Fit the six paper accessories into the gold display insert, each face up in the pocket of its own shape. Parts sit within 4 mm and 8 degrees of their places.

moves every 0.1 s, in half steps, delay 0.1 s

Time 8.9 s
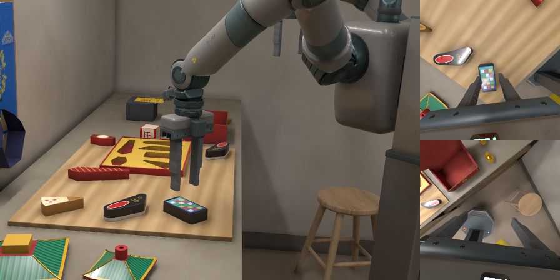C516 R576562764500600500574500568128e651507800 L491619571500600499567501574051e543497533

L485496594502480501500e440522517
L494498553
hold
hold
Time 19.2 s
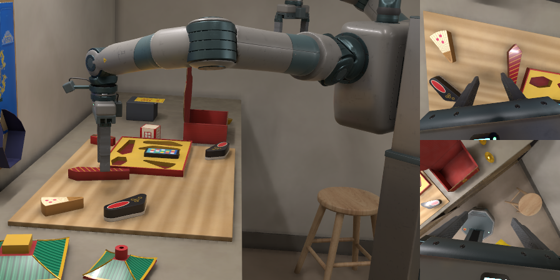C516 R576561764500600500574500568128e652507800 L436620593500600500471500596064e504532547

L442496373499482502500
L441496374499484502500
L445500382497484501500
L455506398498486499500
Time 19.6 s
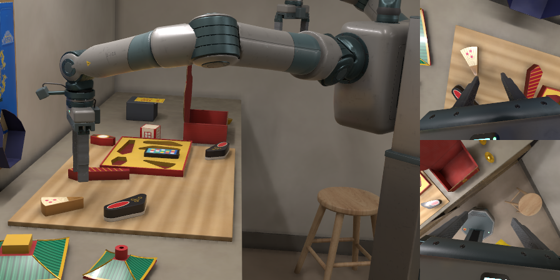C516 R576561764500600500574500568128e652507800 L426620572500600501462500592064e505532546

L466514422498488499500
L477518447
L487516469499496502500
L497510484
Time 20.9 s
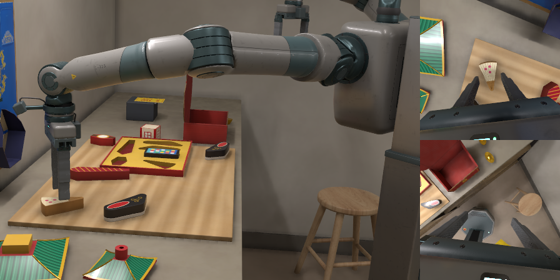C516 R576561764500600500574500568128e652507800 L420626561500600500459500591064e502537548

L504530501
L502522501
hold
hold
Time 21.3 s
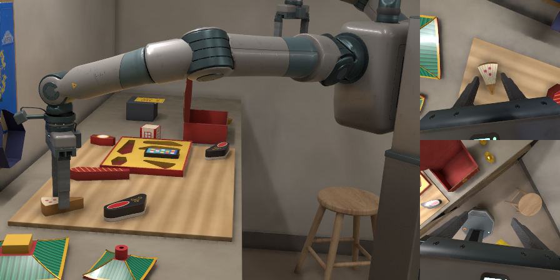C516 R576561764500600500574500568128e652507800 L420632561500600500459500591064e501539549

hold
hold
hold
L504498499500500500475
hold
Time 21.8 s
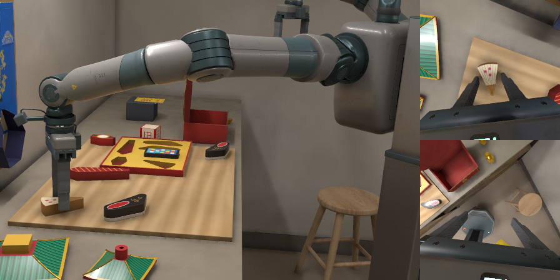C516 R576561764500600500574500568128e652507800 L420632561500600500459500591062e501539549

hold
hold
L502494501
L502484501
L502468501
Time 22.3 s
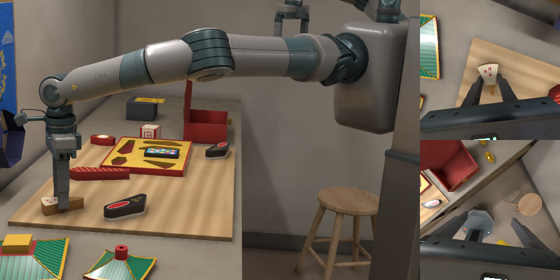C516 R576561764500600500574500568128e652507800 L420632561500600500459500591042e501539549

L506450506500508500500
L512438514500520500500
L520438529500540500500
L527448540500556500500
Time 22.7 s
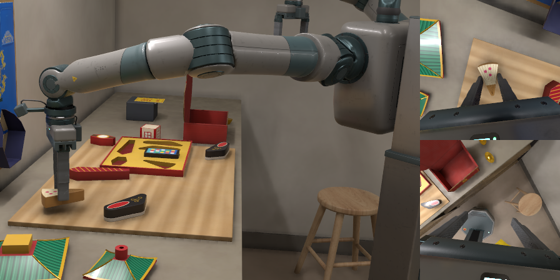C516 R576561764500600500574500568128e652507800 L421624562500600500465500594042e503534547

L534468553500572500500
L536484558500580500500e512492489
L539494563501586498500
L541496563501586498500
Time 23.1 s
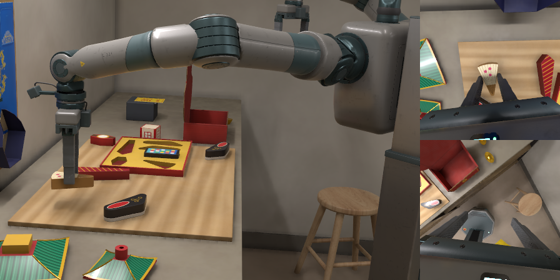C516 R576561764500600500574500568128e652507800 L426619571499600499505501600042e506531545

L541498561501586498500
L541498561500586500500
L541498561502586501500
L541496563502588501500
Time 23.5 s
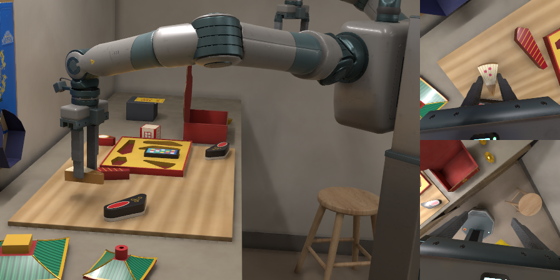C516 R576562764500600500574500568128e652507800 L432619581500600499553501585042e507530544

L539496563501588498500
L539498563501588498500
L539498563501586498500
L541498563500586500500
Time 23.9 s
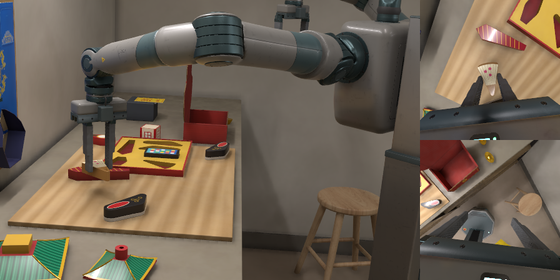C516 R576561764500600500574500568128e652507800 L439619591500600499588500548042e506531545

L541496563500586500500
L541496563500586500500
L539496563502586501500
L539498563502586501500
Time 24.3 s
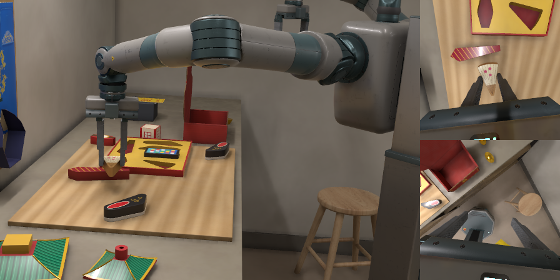C516 R576561764500600500574500568128e652507800 L445619602500600499600500499042e505532546

L541498563501588498500
L541498563501588498500
L539498563500586500500
L541498561500586500500
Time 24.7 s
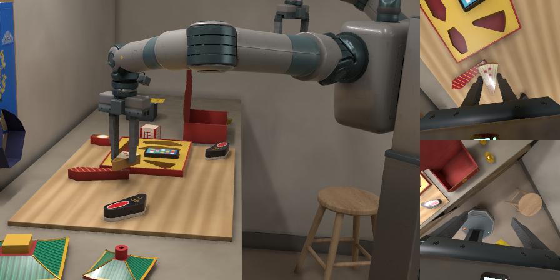C516 R576561764500600500574500568128e652507800 L451619613500600500587500451042e503536548

L539498563500586500500
L541498563501586498500
L539498563503586499500
L541498561502586501500
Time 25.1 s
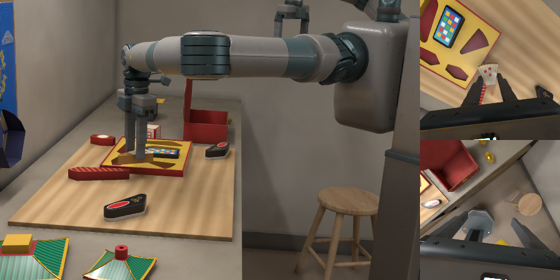C516 R576561764500600500574500568128e652507800 L457619623500600499552500415042e499542551

L541498561502588501500
L541496563500588500500
L539498563500588500500
L539498563500584500500
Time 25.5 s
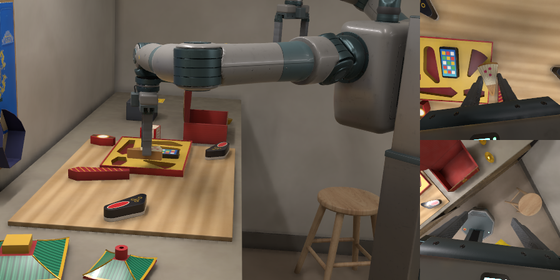C516 R576561764500600500574500568128e652507800 L464619634500600500504500400042e495549556

L535500555500576500500
L530502545500564500500
L521508532500546500500
L514512521500530500500
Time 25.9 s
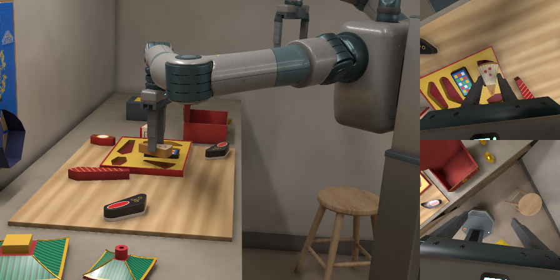C516 R576562764500600500574500568128e651507800 L469620643500600500462500408042e492556561

L509512511
L507506504
hold
hold
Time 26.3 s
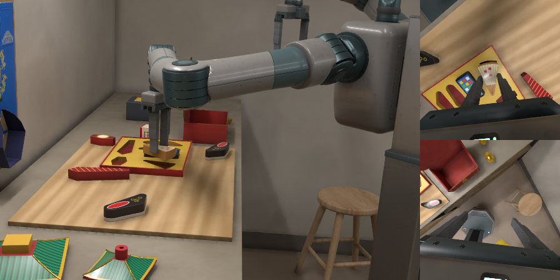C516 R576561764500600500574500568128e651507800 L470622645500600500453500412042e491557562

hold
L503512499
L503528499500502500500
L503536499
L503532499
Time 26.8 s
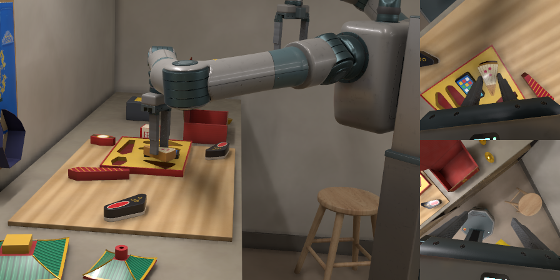C516 R576561764500600500574500568128e651507800 L470625645500600500453500412042e491558562

L502526501
L502520501
L504516501
L503510499
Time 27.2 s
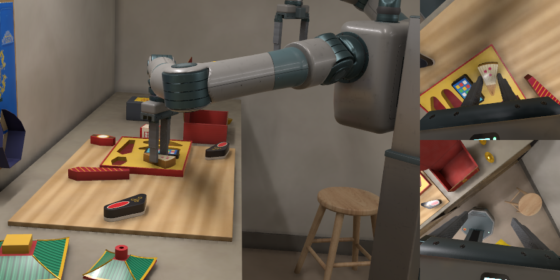C516 R576561764500600500574500568128e651507800 L470629645500600500452500412042e491559563

hold
hold
L502498501
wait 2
L502498501500500500506
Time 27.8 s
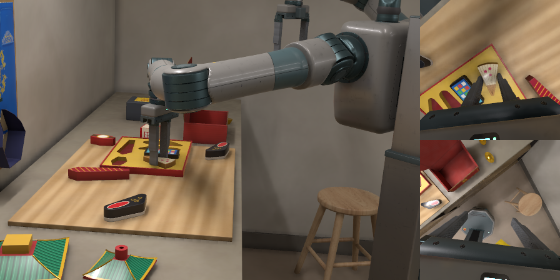C516 R576561764500600500574500568128e651507800 L470631645500600500452500412042e491559562

hold
hold
hold
L503488499
L504470499
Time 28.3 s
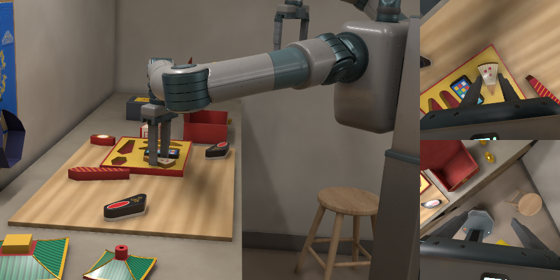C516 R576561764500600500574500568128e651507800 L470631645500600500452500412048e491560563

L497452495499498502500
L488438490499492502500
L471442478500484500510
L450460465500476500500
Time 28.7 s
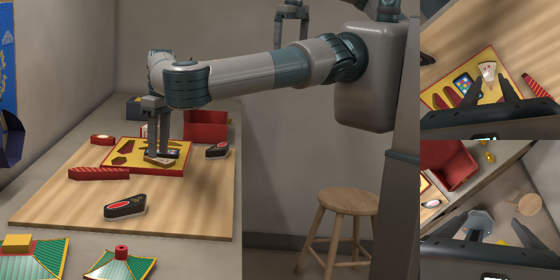C516 R576561764500600500574500568128e651507800 L468622643500600500456499410049e491557562

L433482454500468500500
L419494445500462500500
L412498439500460500500
L409496436500458500500
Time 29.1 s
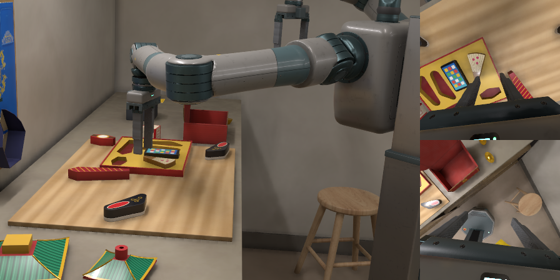C516 R576561764500600500574500568128e651507800 L455620635501600500474500403058e493553559

L409496436499458502500
L409496436499456502500
L414500441499460502500
L426506449499464502500
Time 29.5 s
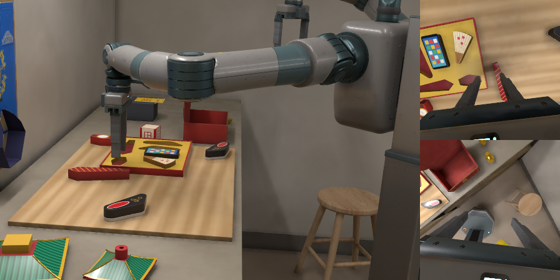C516 R576561764500600500574500568128e652507800 L440620624501600500499500400058e493552558

L443512461499474502500
L463518471499482504500
L478516483499490502500
L492510491499494502500
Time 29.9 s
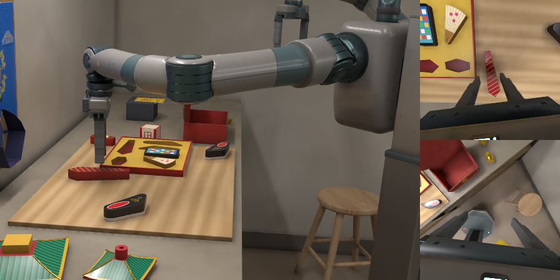C516 R576561764500600500574500568128e652507800 L432623619500600500512500401058e493554559

L499502497
hold
hold
L502510501
L502522501
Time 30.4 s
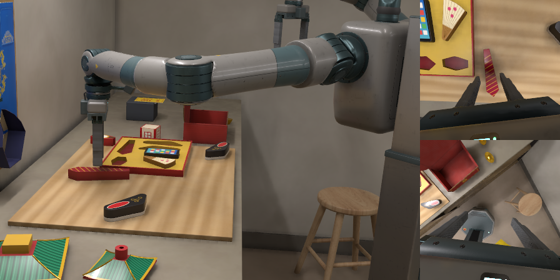C516 R576561764500600500574500568128e652507800 L431624618500600500513500401058e493554559

L502536501
L502538501
L502532501
L503520499
